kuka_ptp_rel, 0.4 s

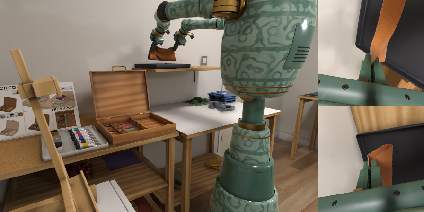R joints 95 4 -94 49 80 -73 -13, 712 -63 486, 69 -3 -72, -72 4 -69, 3. L joints 94 16 -94 56 83 -66 -27, 720 135 480, 69 -4 -73, -72 4 -69, 4. Torso joints 534. Base. Camera -509 927 397, 80 -55 -23, -57 -82 0

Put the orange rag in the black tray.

R: PTP_REL {A1 -2.40, A2 -3.61, A3 0.29, A4 -8.40, A5 -1.72, A6 4.44, A7 -4.89}
R: GRIP(4.8)
L: PTP_REL {A1 -2.39, A2 -3.40, A3 0.66, A4 -7.45, A5 -1.01, A6 3.82, A7 -4.69}
L: GRIP(5.2)
